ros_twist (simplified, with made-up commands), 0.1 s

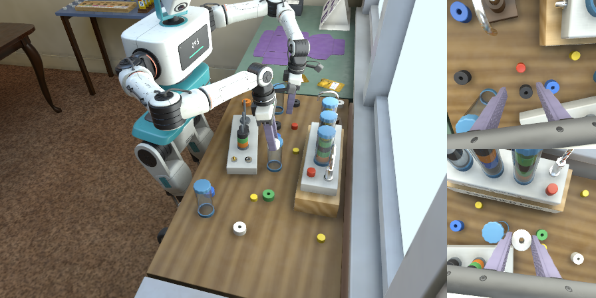R 501 -141 187, 17 4 -98, 23 -97 0, 41. L 453 190 112, -8 -3 -100, 27 -96 1, 64. Base. Camera 795 -985 946, -38 65 -66, 89 45 -7

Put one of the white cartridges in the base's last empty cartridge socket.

right_twist: {linear: {x: -0.150, y: 0.180, z: 0.005}, angular: {x: 0.01, y: -0.05, z: 0.55}}
right_gripper: {position: 0.031}
left_twist: {linear: {x: -0.027, y: 0.216, z: -0.063}, angular: {x: 0.04, y: 0.09, z: 0.01}}
left_gripper: {position: 0.064}
cmd_vel: {linear: {x: 0.000, y: 0.000}, angular: {z: 0.00}}
